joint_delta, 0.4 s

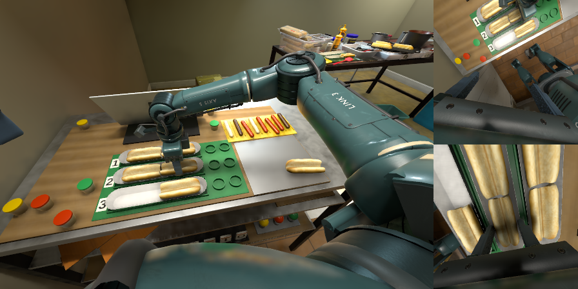R joints 94 21 -106 89 -86 75 -9, 475 -62 48, 0 0 -100, 97 -24 0, 51. L joints 125 38 -82 104 -54 110 21, 350 140 374, 0 -1 -100, -80 -60 1, 110. Torso joints 404. Base. Head -24 44. Camera 104 -33 475, 66 -29 -70, -41 -91 0

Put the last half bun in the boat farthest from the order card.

R503502502502502503500507 B500500500
